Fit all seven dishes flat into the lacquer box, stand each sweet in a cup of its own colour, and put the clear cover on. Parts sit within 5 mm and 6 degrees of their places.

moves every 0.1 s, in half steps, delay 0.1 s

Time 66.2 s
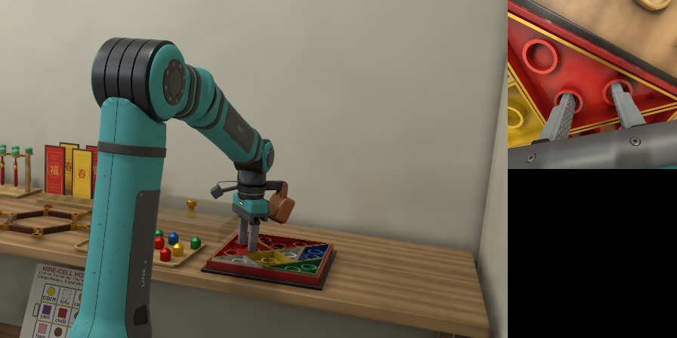C510 R504612597500600500457500590047

R499466497
R496454498
R489452499
R468464502
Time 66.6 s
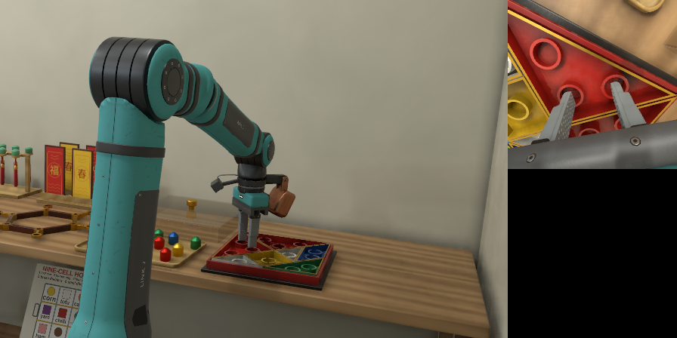C510 R504607597500600500457500590047

R443482504
R411494506
R387498511500500500495
R376500510
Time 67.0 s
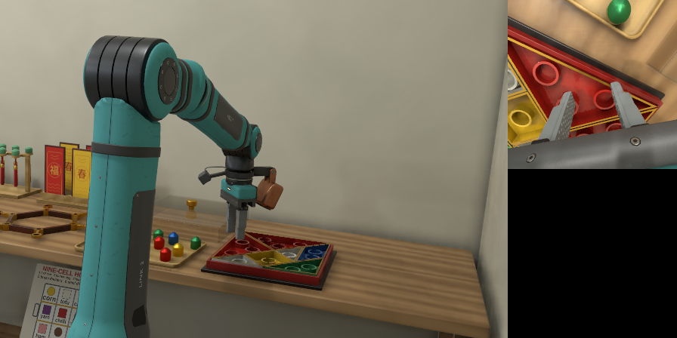C510 R494604598500600500457500590047

R380500510500500500495
R404500507
R431500505502500501497
R463498503
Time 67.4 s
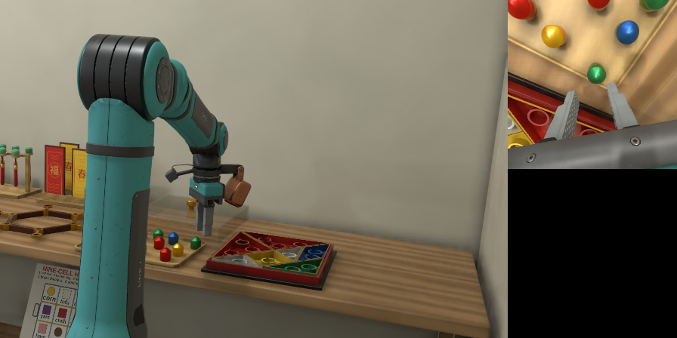C510 R475604600501600499457501590034

R485498499
hold
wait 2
R501502498
R502508496
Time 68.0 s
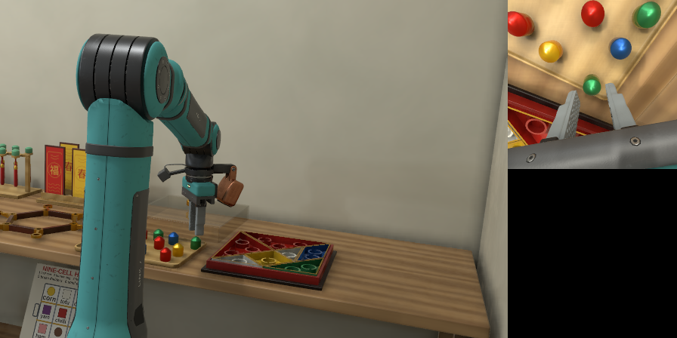C510 R472604601500600500457500590034

R502518496
R502524496
R499524497
R499518497
